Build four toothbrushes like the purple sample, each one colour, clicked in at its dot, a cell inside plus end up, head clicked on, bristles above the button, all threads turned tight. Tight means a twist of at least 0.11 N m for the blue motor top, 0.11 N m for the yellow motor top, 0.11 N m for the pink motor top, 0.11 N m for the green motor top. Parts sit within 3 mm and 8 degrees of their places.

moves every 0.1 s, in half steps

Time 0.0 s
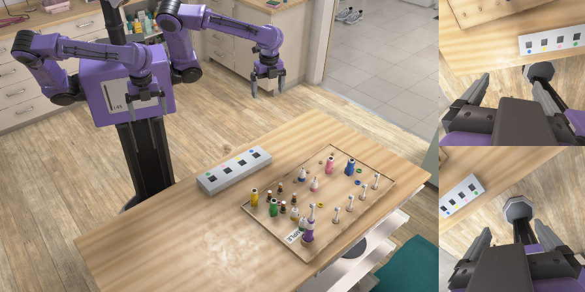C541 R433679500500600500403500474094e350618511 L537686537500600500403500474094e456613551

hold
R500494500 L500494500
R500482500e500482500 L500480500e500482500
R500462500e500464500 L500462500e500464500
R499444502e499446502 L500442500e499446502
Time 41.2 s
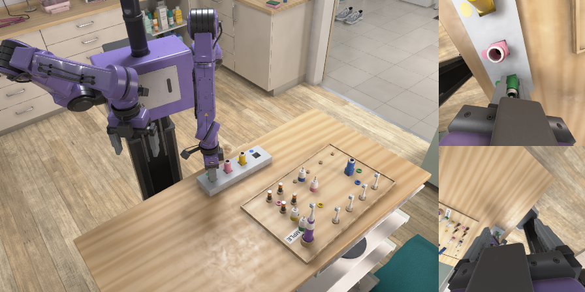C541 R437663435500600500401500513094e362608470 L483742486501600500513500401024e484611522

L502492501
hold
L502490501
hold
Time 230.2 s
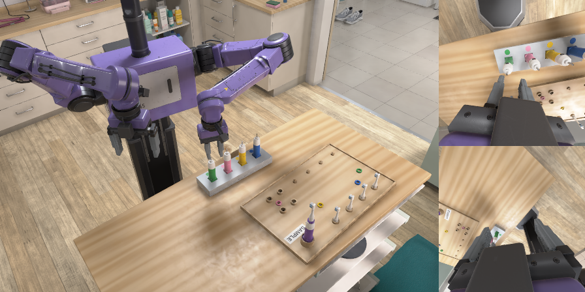C541 R437663435500600500401500513094e362608470 L488712484500600500596500526033e546643543

L610498450500472500500
L617540450500472500500e516536515
L618566448500470500500
L618582448500470500500
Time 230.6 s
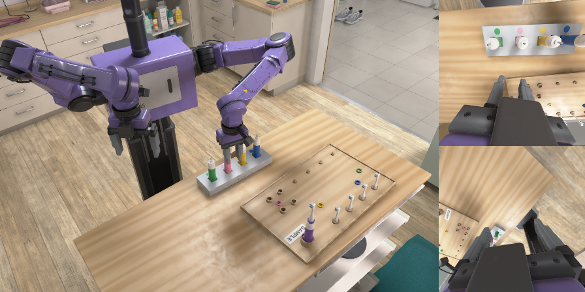C541 R438663435500600500401500513094e362608470 L505714476500600500592500540033e548646547

L618588448500470500500
L618592448498470499500
L618592448499470497500
L618592448499470497500e496550473
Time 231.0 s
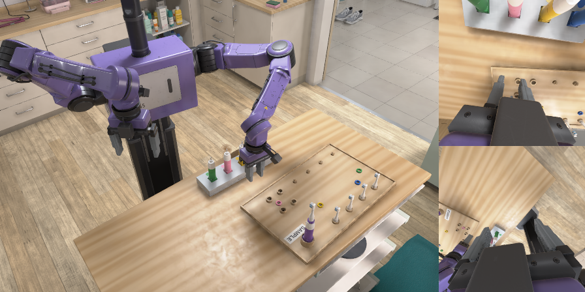C541 R438663435500600500401500513094e362608470 L522727468499600501584500554033e549653545

L615588449499470497500e492550468
L596578456498474499500e491546470
L574564467498480499500e492540473
L545548479
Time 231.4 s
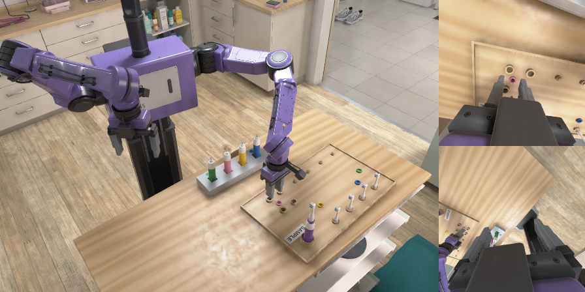C541 R438663435500600500401500513094e362608470 L538739460499600501575500566033e547660540

L521536490
L508522496
hold
hold
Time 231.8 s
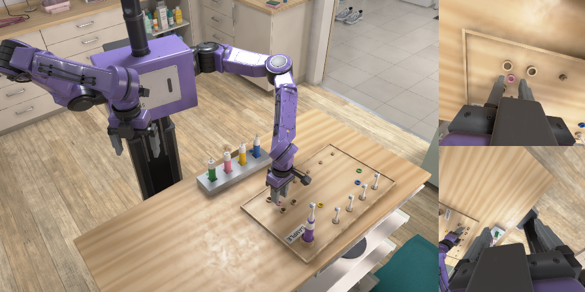C541 R438663435500600500401500513094e362607470 L541744459500600500574500567033e547663538

hold
hold
hold
hold
L498500499
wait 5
L501510498
